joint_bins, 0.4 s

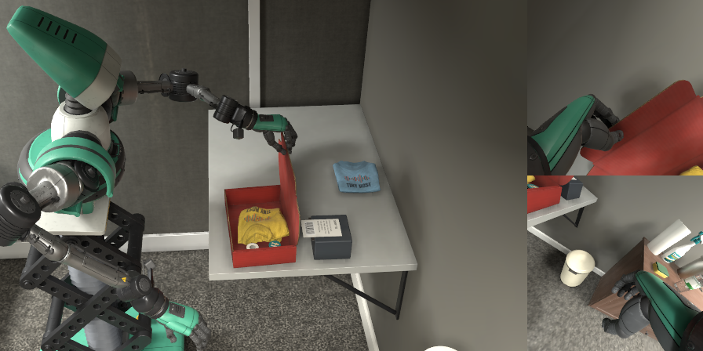R joints 38 124 -80 132 24 -12 77, 286 -457 89, 0 0 -100, 100 -10 0, 50, tips 15 14 125, 21 79 125, 4 79 125, -13 80 121, -28 82 109. L joints 78 30 -69 107 23 -84 67, 591 35 290, 39 0 -92, -92 -1 -39, 0, tips 15 -37 125, 20 -51 125, 4 -52 124, -13 -51 123, -28 -55 110. Torso joints 272. Base. Camera 376 -1496 1381, 8 79 -61, 100 -10 0

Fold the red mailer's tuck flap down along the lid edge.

128 128 128 128 128 128 128 134 128 128 128 128 128 128 128 128 128 128 128 128 128 128 128 116 140 107 153 62 136 159 1 128 128 128 128 128 128 128 128 128 128 128 128 128 128 128 128 128 128 128
